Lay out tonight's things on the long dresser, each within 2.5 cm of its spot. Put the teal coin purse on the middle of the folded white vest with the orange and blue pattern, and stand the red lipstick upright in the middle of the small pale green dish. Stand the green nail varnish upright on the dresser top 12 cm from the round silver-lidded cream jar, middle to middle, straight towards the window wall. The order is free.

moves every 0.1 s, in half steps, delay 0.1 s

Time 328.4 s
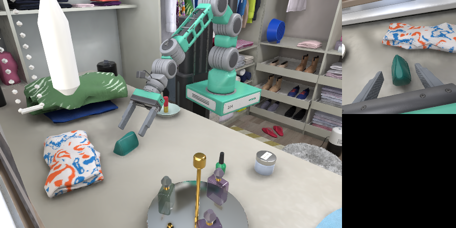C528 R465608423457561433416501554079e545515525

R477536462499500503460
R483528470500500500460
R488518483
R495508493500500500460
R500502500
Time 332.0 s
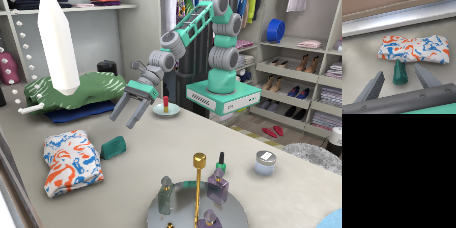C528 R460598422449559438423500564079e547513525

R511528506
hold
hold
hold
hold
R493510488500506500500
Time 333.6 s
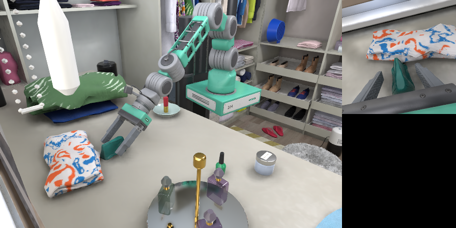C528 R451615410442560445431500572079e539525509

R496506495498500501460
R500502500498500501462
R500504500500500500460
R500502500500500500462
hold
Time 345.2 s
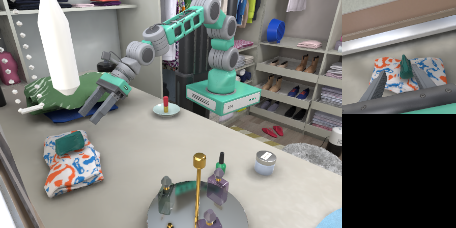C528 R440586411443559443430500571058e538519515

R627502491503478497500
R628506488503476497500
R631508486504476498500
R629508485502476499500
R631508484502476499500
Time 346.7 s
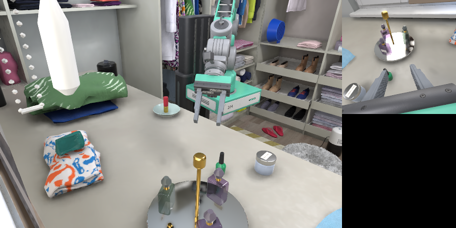C528 R532589402481562424403499523055e564507534

R536538478
R511526486500496500500
hold
R500502500
hold
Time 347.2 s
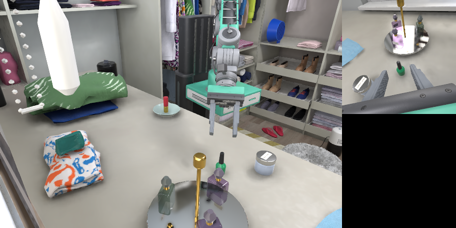C528 R539595398485562423402500519055e564509531

hold
R496514486
R494526470
R490540452
R490546443
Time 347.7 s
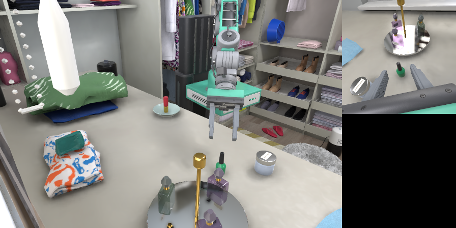C528 R538598395485562423402500519055e564510528

R490546443
R489544446500500500460
R492536456500500500460
R492528466500500500460
R496516482500500500460
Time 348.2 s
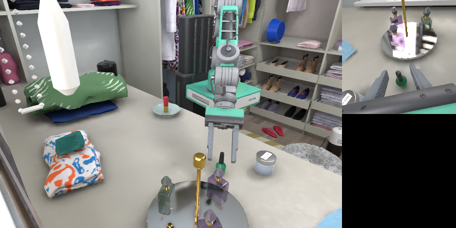C528 R536608382485563424402500519049e561516513

R499508492500500500460
R500502500498500501465
R500502500
hold
hold
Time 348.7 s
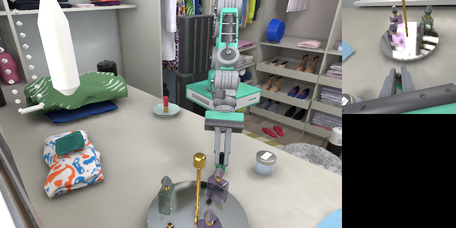C528 R536609381485562423402500519012e560518510

hold
R502484499
R503462497
R510436483499502498500
R521430467502504499500
R535446441502506499500
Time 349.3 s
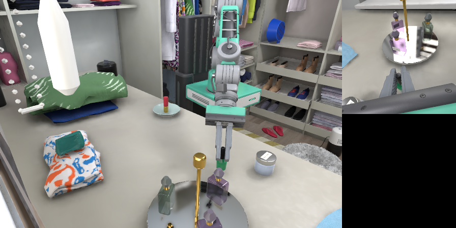C528 R536602380485562423402500519012e561516512

R547472423500508500500
R546510421500510500500
R539540435498508501500
R523552462
R510546483
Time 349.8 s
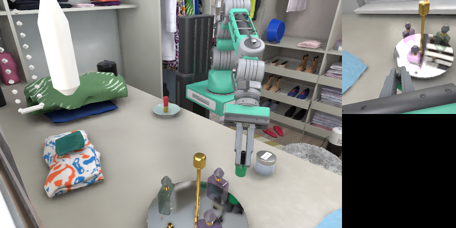C528 R545598364480563425403500525012e566522501

R500528496
hold
hold
hold
R501514502500502500500
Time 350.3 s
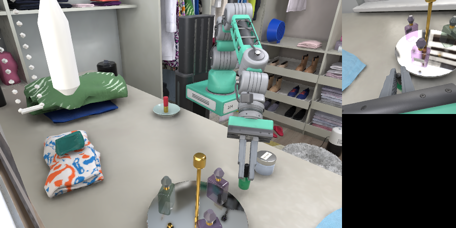C528 R547604362480562424403500526012e566525498

R501526502
R501530502
R500524500501500502540
R500514500501500502540
R500508500500500500540
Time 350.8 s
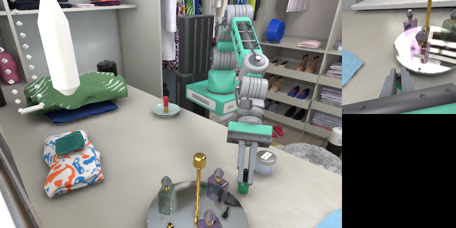C528 R547609362479562425404499526012e566526496

R500504500500500500539
hold
hold
hold
hold
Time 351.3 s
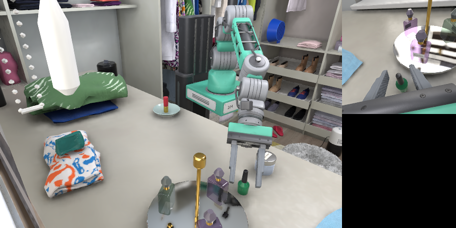C528 R547609362479562425404499527055e566527496

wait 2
R505488517
R510472533
R516448552
R518434562
R517422564
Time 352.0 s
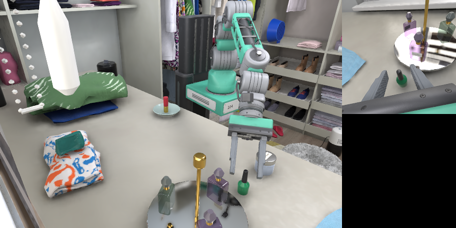C528 R549602369479562424404499526055e568519505

R516420561
R513434549502500499500
R510454533
R504478518
R501492506
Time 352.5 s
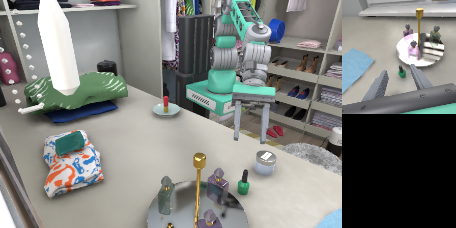C528 R552586380479562425403500526055e568511518

hold
hold
hold
hold
hold
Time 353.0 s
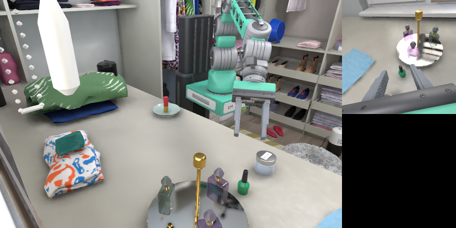C528 R552586381479563425404499526055e568511518

hold
hold
hold
hold
hold
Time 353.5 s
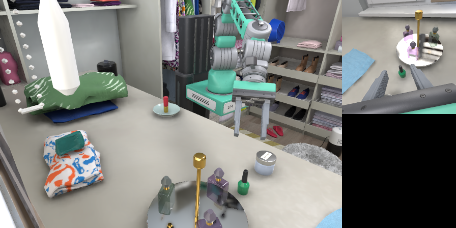C528 R552586381479563425404499526055e568511518

done
